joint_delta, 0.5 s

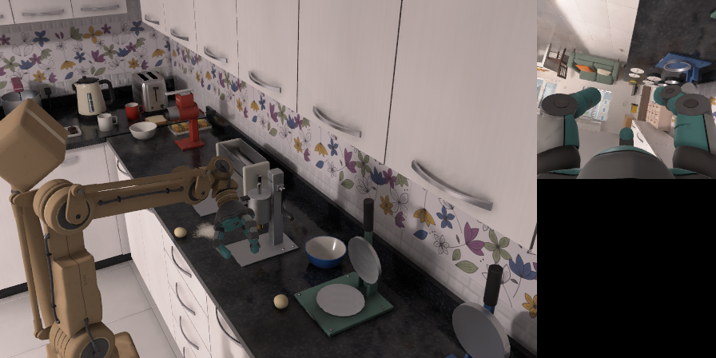R joints -17 4 104 -52 107 29, 453 -38 324, -5 -81 -59, 95 -22 23, 76, tips 0 -47 119, 43 25 120, -43 25 120. Torso joints 94. Camera -10 -1034 1098, 42 78 -47, 88 -48 -1

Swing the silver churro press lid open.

R499516440681443671469t500515500i487492500m513492500
